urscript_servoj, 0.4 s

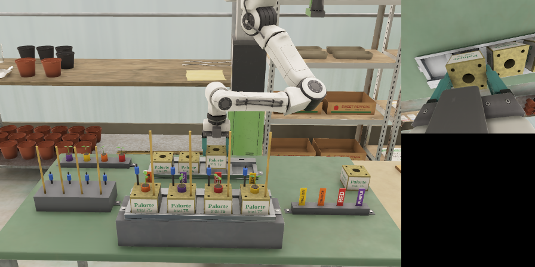R joints -42 54 101 115 -53 -96 -75, 632 -158 90, 0 0 -100, 2 -100 0, 75. Torso joints 583. Base. Camera 1905 -155 738, -91 -4 -41, -5 100 0
servoj([-0.7255, 0.9484, 1.7584, 2.0022, -0.9302, -1.6737, -1.3169])
rq_move(53)
set_torso([0.583])
set_base([0.000, 0.000, 0.0000])

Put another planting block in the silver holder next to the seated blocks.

servoj([-0.7421, 0.9271, 1.7922, 1.9769, -0.8974, -1.6430, -1.3062])
rq_move(64)
set_base([0.000, 0.000, 0.0001])
